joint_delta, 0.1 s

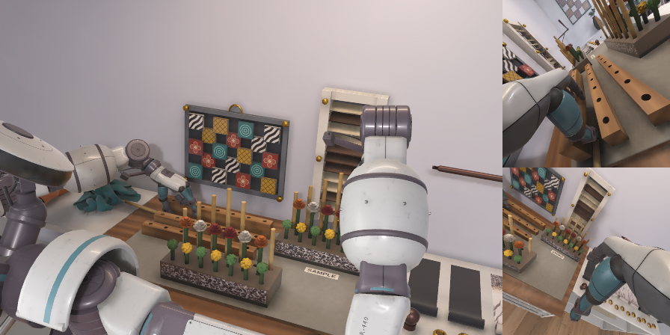R joints -33 83 115 107 95 -99 10, 488 -627 370, 0 0 -100, 100 0 0, 119, tips 21 -14 152, 30 130 154, 6 130 155. L joints 110 33 -68 77 114 -63 -59, 858 13 47, 8 -29 -95, 1 96 -29, 51, tips 21 -9 153, 21 -107 155, 9 -54 93. Torso joints 283. Base. Camera -540 -725 860, 87 31 -38, 36 -93 5

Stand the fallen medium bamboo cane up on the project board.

L499502503499502497497504t500504500i500500500m500500501 B500500500
